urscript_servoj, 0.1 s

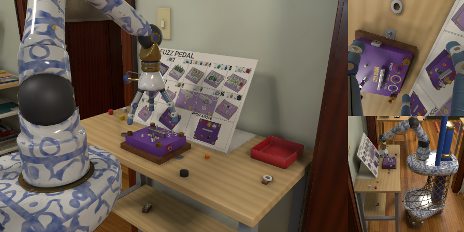R joints -57 34 -58 115 36 51 -5, 457 74 81, 0 -1 -100, 96 -27 0, 142, tips 0 -82 147, 70 41 147, -70 40 147. Torso joints 531. Base. Camera -272 -591 432, 74 58 -34, 62 -78 0
servoj([-0.9934, 0.5848, -1.0090, 2.0150, 0.6325, 0.8940, -0.0843])
rq_move(0)
set_thumb([0.000, -0.082, 0.147])
set_index([0.070, 0.041, 0.147])
set_middle([-0.070, 0.040, 0.147])
set_torso([0.531])
set_base([0.000, 0.000, 0.0000])

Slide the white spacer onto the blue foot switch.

servoj([-0.9882, 0.5763, -1.0163, 2.0143, 0.6226, 0.9002, -0.0890])
rq_move(30)
set_thumb([0.000, -0.070, 0.147])
set_index([0.060, 0.035, 0.147])
set_middle([-0.060, 0.034, 0.147])
